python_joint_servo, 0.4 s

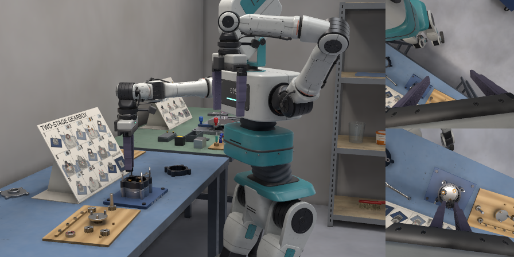R joints 89 8 -81 63 -95 98 -94, 546 -32 971, -1 -1 -100, 51 86 -1, 25. L joints -6 134 35 108 -40 95 -143, 336 286 1200, 0 0 -100, 0 100 0, 128. Torso joints 372. Base. Camera 1107 1613 1450, -43 -88 -20, -90 44 0
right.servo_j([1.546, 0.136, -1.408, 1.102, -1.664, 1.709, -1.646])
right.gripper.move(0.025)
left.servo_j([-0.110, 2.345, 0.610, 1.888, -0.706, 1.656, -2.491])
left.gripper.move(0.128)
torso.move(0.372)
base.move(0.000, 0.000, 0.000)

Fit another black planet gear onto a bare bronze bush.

right.servo_j([1.512, 0.141, -1.425, 1.113, -1.684, 1.669, -1.641])
right.gripper.move(0.000)
base.move(0.000, 0.000, 0.001)
